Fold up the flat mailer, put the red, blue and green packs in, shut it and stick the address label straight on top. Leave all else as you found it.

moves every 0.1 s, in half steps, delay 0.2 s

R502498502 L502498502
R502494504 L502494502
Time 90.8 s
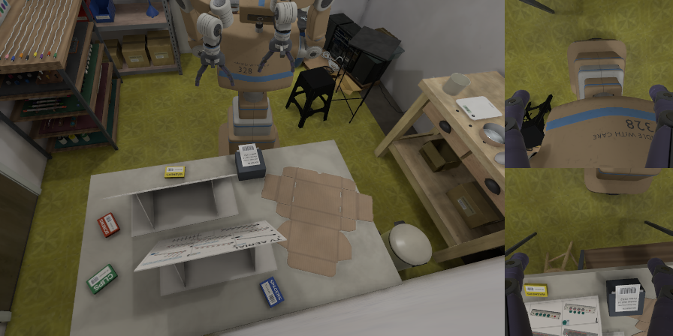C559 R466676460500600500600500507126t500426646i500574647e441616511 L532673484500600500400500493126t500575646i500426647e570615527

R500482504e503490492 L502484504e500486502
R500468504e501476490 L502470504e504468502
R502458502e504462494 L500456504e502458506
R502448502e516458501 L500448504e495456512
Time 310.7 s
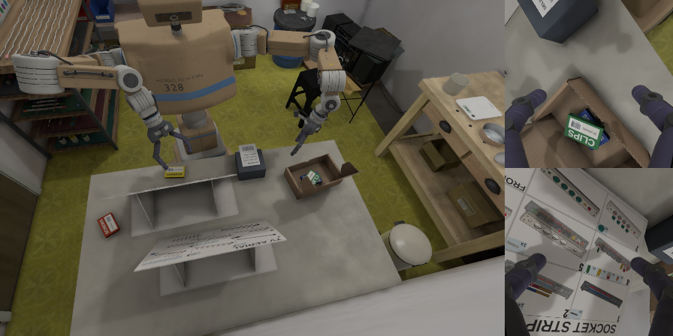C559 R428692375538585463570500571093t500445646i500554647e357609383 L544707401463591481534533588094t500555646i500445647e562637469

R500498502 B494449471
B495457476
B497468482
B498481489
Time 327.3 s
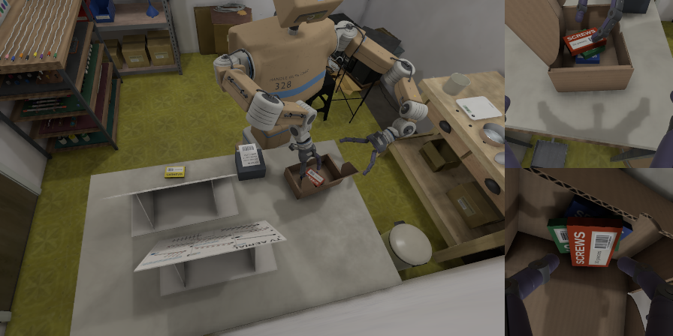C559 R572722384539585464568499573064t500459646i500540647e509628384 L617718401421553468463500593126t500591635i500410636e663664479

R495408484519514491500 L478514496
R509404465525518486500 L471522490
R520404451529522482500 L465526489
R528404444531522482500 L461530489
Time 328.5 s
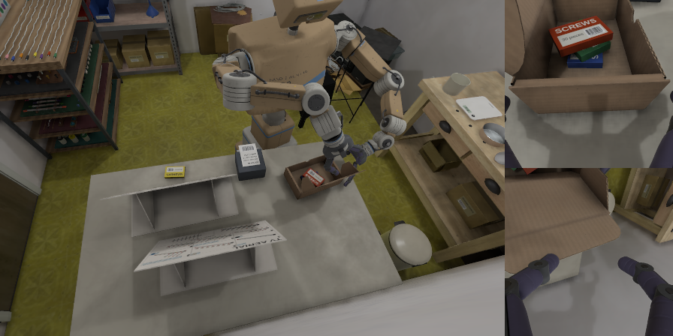C559 R586670358558582494580446527064t500459646i500540647e494616384 L601734395421553469463499593126t500591635i500410636e654675471

R521522458534518477500 L492506499
R512534469530516478500 L496502502
R505542482525512484500
R500542498515506489500
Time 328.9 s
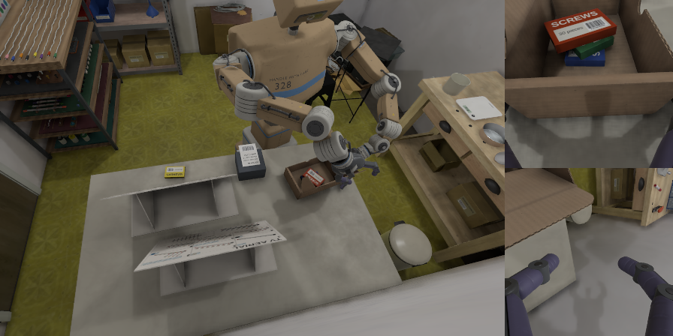C559 R594670346571570506570429497064t500459646i500540647e501628381 L598738394421553468463500593126t500591635i500410636e652677469

R497540510506504494500
R495530512
R493520511
hold
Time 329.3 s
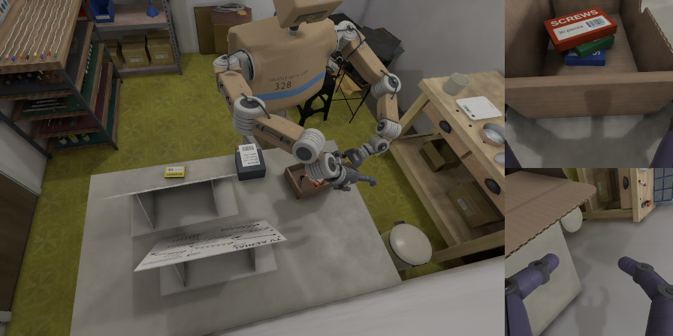C559 R595679345576564510565425486064t500459646i500540647e499634378 L598738394421553468462500593126t500591635i500410636e652677470

R498502506
hold
hold
hold
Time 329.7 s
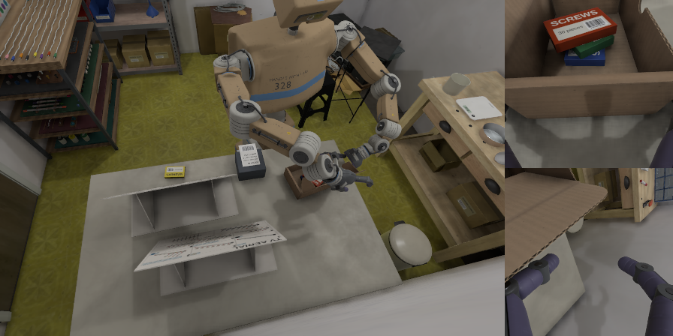C559 R594682346576564510565425486064t500459646i500540647e497636377 L598738394421553468462500593126t500591635i500410636e652677470

hold
hold
R498498506
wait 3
Lt500492505i500506504
hold
Lt500493505i500506504
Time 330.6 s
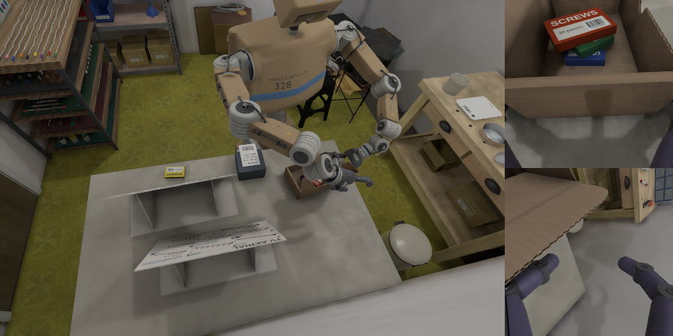C559 R594682346576564510565425486064t500459646i500540647e497637377 L598738394421553468463500593126t500591635i500410636e652677470

Lt500496503i500505503
Lt500496502i500504503
Lt500500499i500504503
L498496502t500501499i500504503
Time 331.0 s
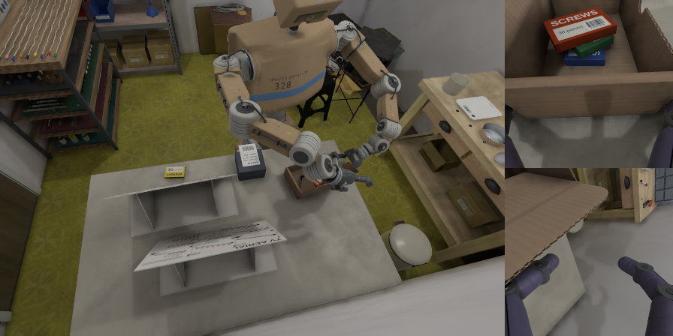C559 R594682346576564510565425486064t500459646i500540647e497637377 L598738394421553468463500593126t500583641i500416641e652677470

Li500505503
Li500502501
Lt500492504i500515505
Lt500482507i500530508
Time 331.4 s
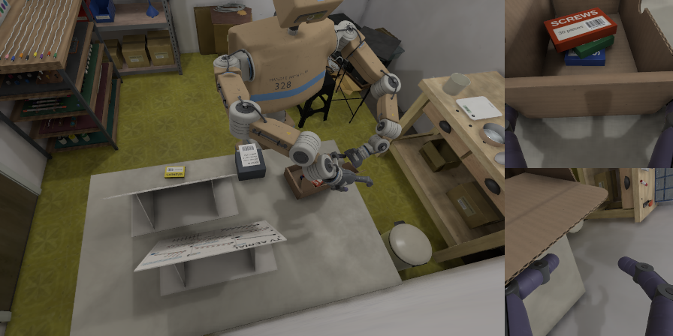C559 R594682346576564510565425486064t500459646i500540647e497637377 L598738394421553468462500593126t500583641i500420644e652677469

R498496504 Lt500475508i500541507
Li500535506
Lt500472508i500540506
hold
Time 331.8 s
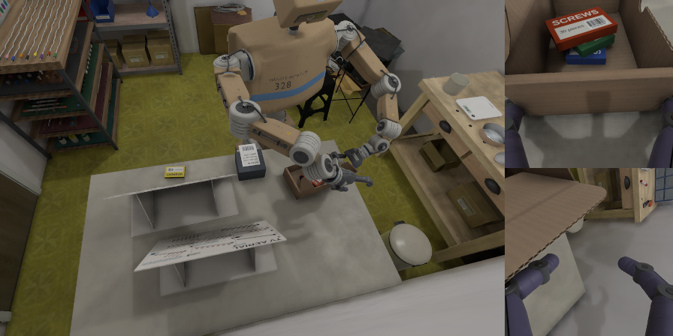C559 R594682346576564510565425486064t500459646i500540647e497636377 L598738394421553468462500593126t500578643i500429646e652677470

Lt500473508
Li500541506
R495494512
R488486525500498500500
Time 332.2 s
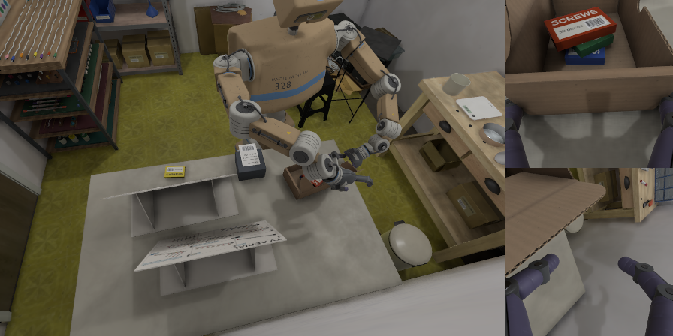C559 R594682346576564510565425486064t500459646i500540647e497636377 L598738394421553469463500593126t500577644i500428646e652677469

R481480541
R474476554502498500500
R473478564504498500500
R475482568506498502500
